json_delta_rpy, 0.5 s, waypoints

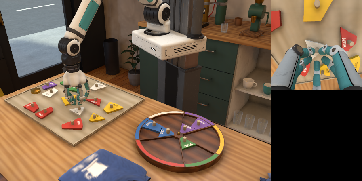R 590 180 67, 0 0 -100, -70 72 0, 25, tips 0 -20 147, 20 -6 146, 12 17 146, -12 17 146, -19 -6 147. Base. Camera 803 1179 637, -40 -79 -47, -88 47 -3

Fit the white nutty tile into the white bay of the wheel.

{"arm": {"position": {"x": -0.9, "y": -0.4, "z": -31.6}, "rotation": {"roll": -0.2, "pitch": 0.1, "yaw": -0.1}, "thumb": {"thumb_x": 0.0, "thumb_y": 0.2, "thumb_z": 0.0}, "index": {"index_x": 0.1, "index_y": 0.0, "index_z": 0.0}, "middle": {"middle_x": 0.0, "middle_y": 0.2, "middle_z": 0.0}, "ring": {"ring_x": 0.0, "ring_y": 0.2, "ring_z": 0.0}, "little": {"little_x": -0.1, "little_y": 0.1, "little_z": 0.0}}}
